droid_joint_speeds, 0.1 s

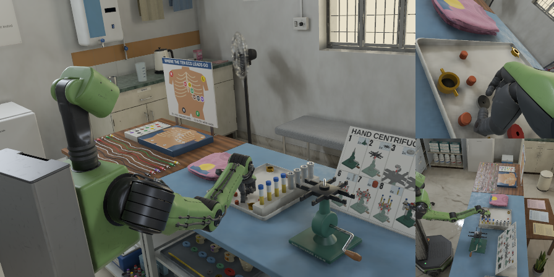R joints 52 -12 52 -69 -12, 720 -9 5, -1 0 -100, 94 33 -1, 15, tips 17 26 106, 17 68 108, 6 44 75, -10 40 66. Torso joints 597. Base. Camera -519 -809 791, 75 57 -33, 58 -81 -10

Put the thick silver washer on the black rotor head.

[0.00, 0.00, 0.00, 0.01, 0.00, 0.89, 0.000, 0.000, 0.000, -0.003, -0.018, 0.000, 0.000, 0.000, 0.000, 0.000, 0.000, 0.000, 0.000, 0.000, 0.000, 0.00]
